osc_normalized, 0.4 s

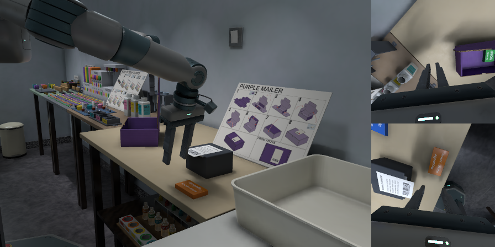R 560 -462 86, -8 25 -96, -91 -40 -3, 56. L 659 293 182, 0 1 -100, -26 -97 -1, 18. Base. Camera 312 -1297 386, 31 92 -22, 95 -32 0

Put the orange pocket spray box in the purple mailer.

[0.118, -0.276, -0.150, 0.030, 0.038, -0.113, 0.13, 0.000, -0.002, 0.000, 0.000, 0.000, 0.000, 0.72, 0.000, 0.000, 0.000]
